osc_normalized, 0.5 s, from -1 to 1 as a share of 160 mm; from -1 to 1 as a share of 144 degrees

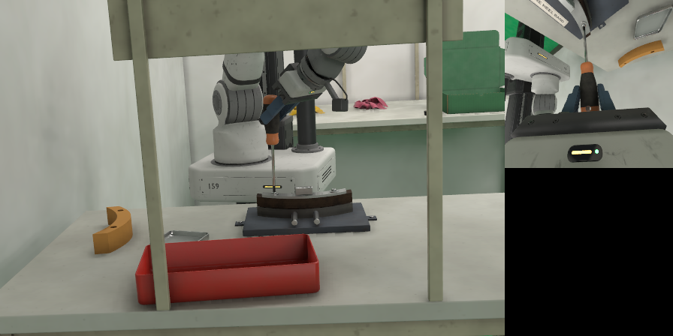R 422 197 1075, -28 -71 -64, 93 -37 1, 33. Camera 1737 568 1255, -93 -30 -21, -29 95 -6

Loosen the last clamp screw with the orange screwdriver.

[-0.013, 0.002, 0.000, 0.002, 0.001, 0.174, 1.00]
